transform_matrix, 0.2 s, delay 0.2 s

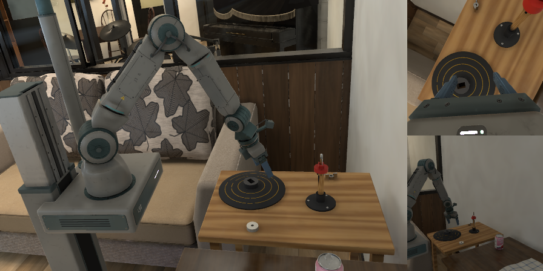R 544 193 857, 32 16 -94, 45 -90 0, 84. Base. Camera 570 -911 1519, -18 89 -42, 98 14 -12
matrix: 0.837 0.446 0.316 0.544 0.417 -0.895 0.158 0.193 0.354 -0.001 -0.935 0.857; gripper: 0.084
base: 0.000 0.000 0.000

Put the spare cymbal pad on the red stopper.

matrix: 0.663 0.699 0.267 0.495 0.649 -0.715 0.258 0.211 0.372 0.002 -0.928 0.826
